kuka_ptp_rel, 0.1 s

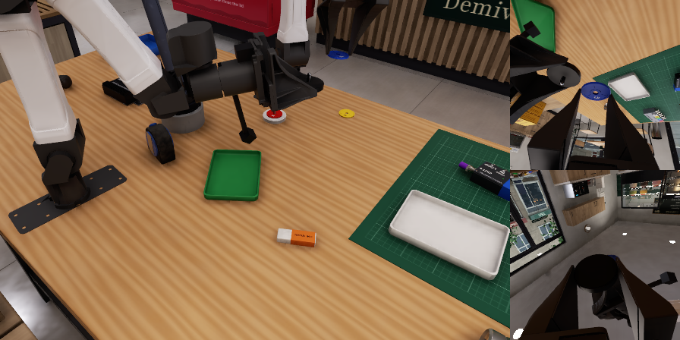R joints 60 1 150 -68 94 -3, 291 77 169, 55 83 12, -83 56 -4, 55. L joints 28 -6 87 74 80 -11, 306 144 225, 28 -35 -89, 67 74 -7, 37. Camera 663 -411 482, -55 54 -64, 70 71 0

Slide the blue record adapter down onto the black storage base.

R: GRIP(44.7)
L: PTP_REL {A1 3.19, A2 1.17, A3 -0.85, A4 -0.47, A5 1.30, A6 2.86}
L: GRIP(31.8)
